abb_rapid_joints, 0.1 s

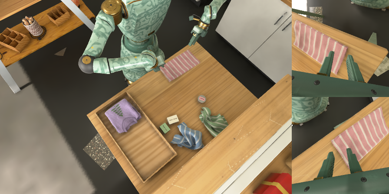R joints 99 61 -93 128 -105 69 -116, 433 -149 73, -1 47 -88, 34 83 44, 30. L joints 70 57 -63 133 -127 86 -131, 423 134 68, 8 -46 -88, -5 88 -46, 31. Torso joints 178. Base. Camera 815 -543 1011, -28 20 -94, 61 79 -1
T_ROB_R: MoveAbsJ [98.6,61.1,-92.8,127.8,-105.3,69.3,-116.4], vmax, fine, tool0;
T_ROB_R: g_MoveTo 30.0;
T_ROB_L: MoveAbsJ [70.5,57.0,-62.8,133.5,-126.9,85.9,-131.1], vmax, fine, tool0;
T_ROB_L: g_MoveTo 30.6;
Set_torso [177.5];
Set_base [0.0,0.0,0.0];

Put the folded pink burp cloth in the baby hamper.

T_ROB_R: MoveAbsJ [98.9,60.3,-92.7,127.6,-106.6,70.3,-111.7], vmax, fine, tool0;
T_ROB_L: MoveAbsJ [70.8,56.7,-63.1,133.7,-127.5,86.4,-130.8], vmax, fine, tool0;
Set_base [-0.1,0.0,0.0];
